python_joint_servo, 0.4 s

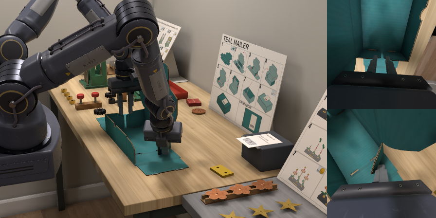R joints 14 54 15 107 -22 7 -49, 492 -82 21, 24 46 -85, 88 -47 0, 0. L joints 13 43 20 109 -52 44 -43, 441 184 71, 0 0 -100, -100 -5 0, 24. Torso joints 570. Base. Camera 5 -1394 640, 33 89 -33, 94 -34 0
right.servo_j([0.241, 0.949, 0.260, 1.863, -0.381, 0.122, -0.861])
right.gripper.move(0.000)
left.servo_j([0.232, 0.744, 0.349, 1.894, -0.908, 0.776, -0.745])
left.gripper.move(0.024)
torso.move(0.570)
base.move(0.000, 0.000, 0.000)

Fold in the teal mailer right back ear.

right.servo_j([-0.375, 0.967, -0.210, 1.955, 0.038, -0.087, -0.419])
left.servo_j([0.234, 0.767, 0.336, 1.892, -0.922, 0.758, -0.736])
left.gripper.move(0.028)
torso.move(0.569)
base.move(0.000, 0.000, -0.001)
